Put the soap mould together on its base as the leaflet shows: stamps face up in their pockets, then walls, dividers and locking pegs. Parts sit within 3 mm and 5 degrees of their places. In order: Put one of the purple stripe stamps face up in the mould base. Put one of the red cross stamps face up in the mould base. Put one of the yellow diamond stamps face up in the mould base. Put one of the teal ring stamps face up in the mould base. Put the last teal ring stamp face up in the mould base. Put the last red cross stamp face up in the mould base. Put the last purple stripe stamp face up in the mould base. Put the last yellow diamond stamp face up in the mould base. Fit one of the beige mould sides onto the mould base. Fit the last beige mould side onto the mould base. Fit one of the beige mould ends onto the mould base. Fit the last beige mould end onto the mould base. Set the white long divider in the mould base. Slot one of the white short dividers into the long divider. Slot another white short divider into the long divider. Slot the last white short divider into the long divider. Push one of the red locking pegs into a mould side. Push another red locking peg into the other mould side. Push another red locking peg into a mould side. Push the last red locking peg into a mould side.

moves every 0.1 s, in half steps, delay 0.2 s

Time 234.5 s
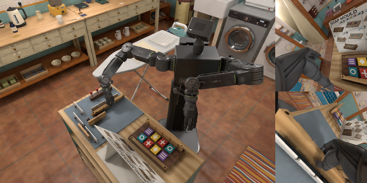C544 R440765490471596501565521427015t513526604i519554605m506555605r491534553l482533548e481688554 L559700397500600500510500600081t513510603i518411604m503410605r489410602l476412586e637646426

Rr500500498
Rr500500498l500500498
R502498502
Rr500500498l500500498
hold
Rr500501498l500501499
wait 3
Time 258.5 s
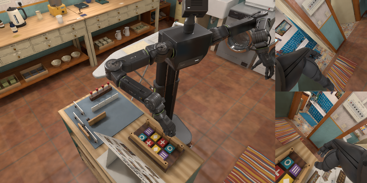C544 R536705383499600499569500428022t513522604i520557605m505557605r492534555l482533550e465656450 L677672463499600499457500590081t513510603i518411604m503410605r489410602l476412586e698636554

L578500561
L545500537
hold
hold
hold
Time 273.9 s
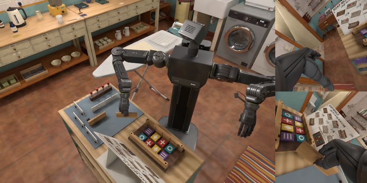C544 R482742443499600492500492400009t513528604i520550606m505550605r492535552l482534547e460693540 L629705390500600500538500592081t513510603i518411604m503410605r489410602l476412586e700686448

R616498402498462498500
R614498400496462498500
R613496398494462498500
R611498398494462498500
R611498398496462498500e541522361
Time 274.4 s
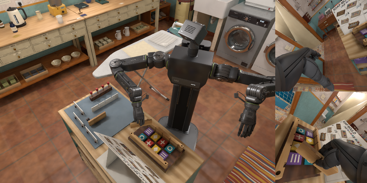C544 R507742421503600491529491405009t513528604i520550605m505550605r492535552l482534547e459701514 L629706390500600500538500592081t513510603i518411604m503410605r489410602l476412586e700686448

R611498398496462498500
R611498398496462498500
R609498398494462498500
R606502403494464498500
R600504407494466498500
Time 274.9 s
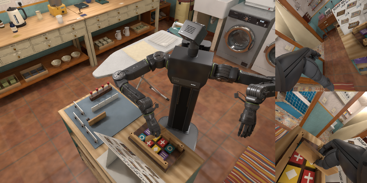C544 R527742402506599491550489414009t513528604i520550605m505550605r492535552l482534547e469705487 L629706390500600500538500592081t513510603i518411604m503410605r489410602l476412586e700686448

R587510420496470498500
R572516433496474498500
R549522455496482498500
R528526472498488498500
R511520487t499504499m500499500
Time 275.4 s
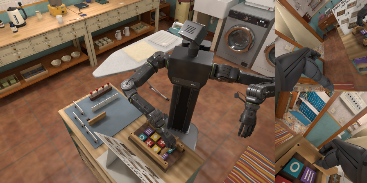C544 R544745386508599491567487427009t513528604i520550605m505550605r492535552l482534547e484708469 L630706390500600500538500592081t513510603i518411604m503410605r489410602l476412586e700686448

R504512496
hold
R500500502498500500500
hold
R498498504
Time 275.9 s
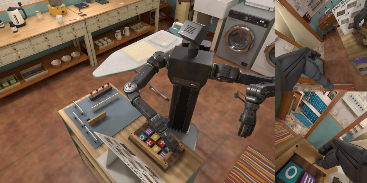C544 R545748383509599490569487429009t511528604i520549605m505551605r492535552l482534547e486709467 L629706390500600500538500592081t513510603i518411604m503410605r489410602l476412586e700686448

hold
hold
Rt502504499
hold
hold
hold
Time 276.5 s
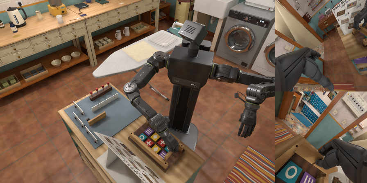C544 R545748384509599490569486429009t512528604i520549605m505551605r492535552l482534547e486710467 L629706390500600500538500592081t513510603i518411604m503410605r489410602l476412586e700686448

hold
R498498502
R496498502
hold
hold
hold
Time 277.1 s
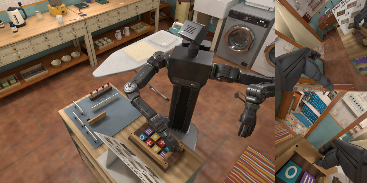C544 R545748383509599490569486429009t512528604i520549605m505550605r492535552l482534547e486710467 L629706390500600500538500592081t513510603i518411604m503410605r489410602l476412586e700686448

R500502506498502500500e498494500
R500504506496504502500
R498504506
R498506504496502502500
R498508504
R498514504
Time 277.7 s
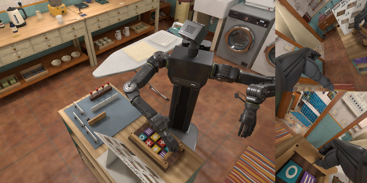C544 R545748384508599488568486428009t512528604i520549605m505550605r492535552l482534547e485709468 L629706390500600500538500592081t513510603i518411604m503410605r489410602l476412586e700686448

R498514504
hold
hold
hold
hold
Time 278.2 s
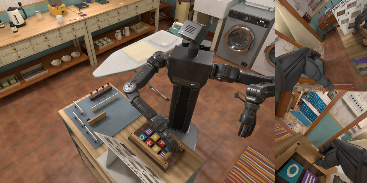C544 R545751384508599488568486428009t512528604i520549605m505550605r492535552l482534547e485710468 L629706390500600500538500592081t513510603i518411604m503410605r489410602l476412586e700686448

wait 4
R500516502
R500534502
R500548502
R498550502
R498546504
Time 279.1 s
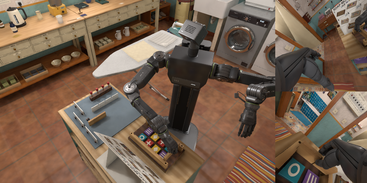C544 R545755384507599488568486428009t512528604i520549605m505550605r492535552l482534547e486712469 L629706390500600500538500592081t513510603i518411604m503410605r489410602l476412586e700686448

R498536504
hold
R500510502
hold
Rt500504499m500498499
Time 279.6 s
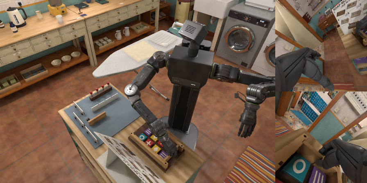C544 R545762384508599488568486428009t512528604i520549605m505550605r492535552l482534547e487716469 L629706390500600500538500592081t513510603i518411604m503410605r489410602l476412586e700686448

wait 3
Rt500502500i500499500m500499500
Rt501500500i500500501m500500501
R498498502t500499500i500501500m500501500
Rt500498500i500502500m500502500
Rt500498499i500503499m500503499
Rt500497500i500503500m500503500
Rt500497500i500503500
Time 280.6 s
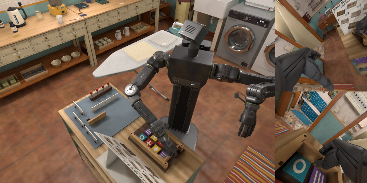C544 R545762384507599488568486428013t512526604i520552606m506552605r492535552l482534547e487716469 L629706390500600500538500592081t513510603i518411604m503410605r489410602l476412586e700686448

Ri500503500m500502500r500500501l500500501
Rr500500502
Ri500501500r500499503l500500501
Rl500500501
Rt501500500l500500501
Rl501499502
